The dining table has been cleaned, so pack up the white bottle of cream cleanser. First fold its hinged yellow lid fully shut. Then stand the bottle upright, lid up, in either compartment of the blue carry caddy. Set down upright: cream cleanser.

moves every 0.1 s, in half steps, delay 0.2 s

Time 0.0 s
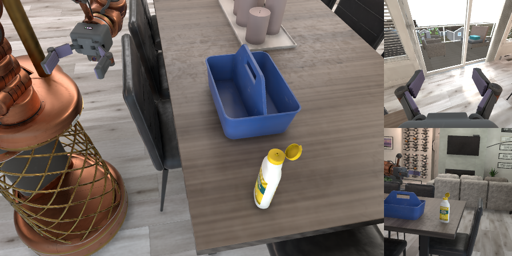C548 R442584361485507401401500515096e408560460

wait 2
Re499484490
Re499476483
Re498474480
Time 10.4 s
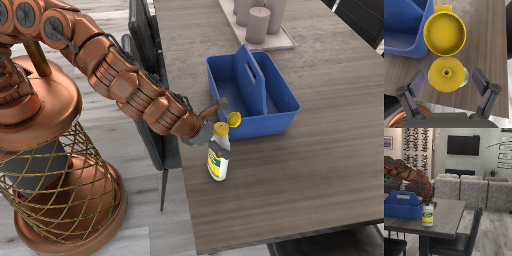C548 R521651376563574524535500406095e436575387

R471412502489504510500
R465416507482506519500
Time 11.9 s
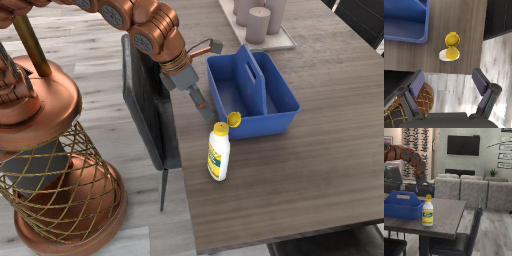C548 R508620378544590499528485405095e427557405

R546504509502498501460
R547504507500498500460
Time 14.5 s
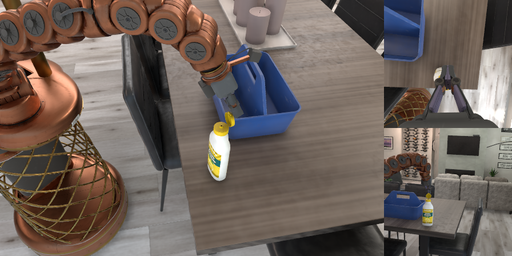C548 R527626378544590499529485405000e441568390

R475504492
R476514490
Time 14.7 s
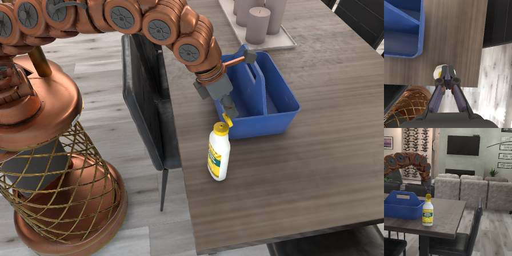C548 R525626377544590499529485405000e439566391

R478514489
R484516495
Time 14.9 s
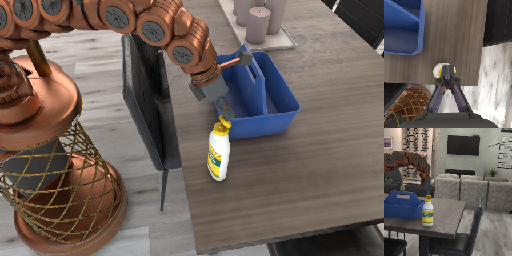C548 R522627376544590499529485405000e437565393

R489518496
R494516499
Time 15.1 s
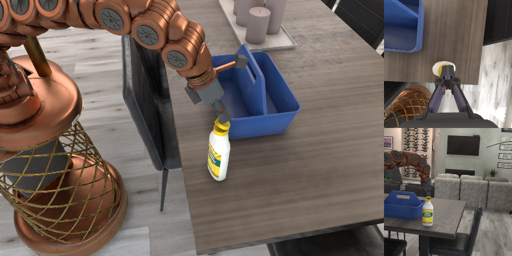C548 R520629375544590499529485405000e436565394

R496514500
R499508502
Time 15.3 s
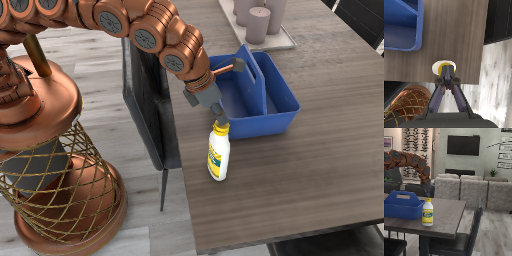C548 R520631375544590499529485405000e436565395

hold
R500496500
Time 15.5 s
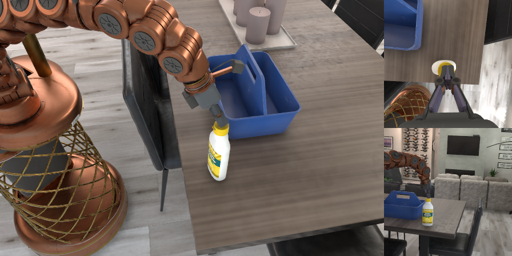C548 R520631375544590499529485405000e436565395

R500488500
R500488500
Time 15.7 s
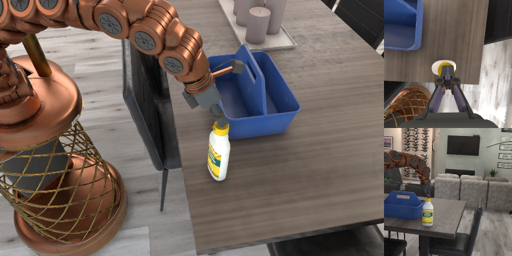C548 R520631375544590499529485405000e436565395

hold
hold
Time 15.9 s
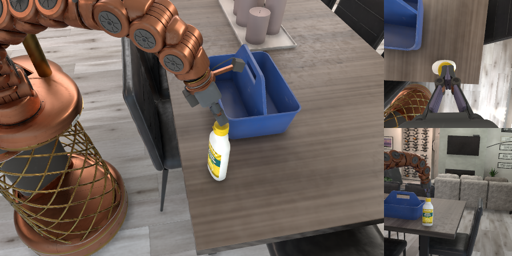C548 R520630375544590499529485405000e436564394

R486498496508498495540
R471498490515494490540
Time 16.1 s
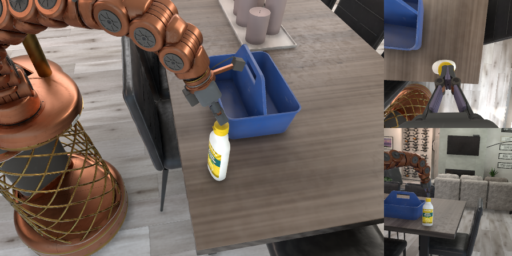C548 R520629375544590499529485405000e436564394

R461498484520492486540
R463500485522492487540
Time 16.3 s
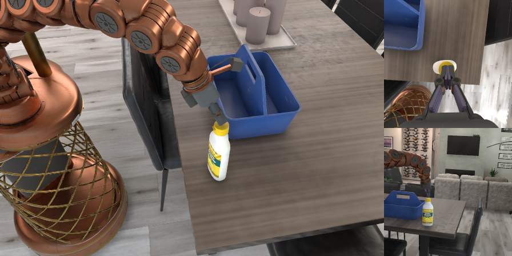C548 R517629374547588505530489405004e433562394

R466500487519492488540
R471500490516494489540
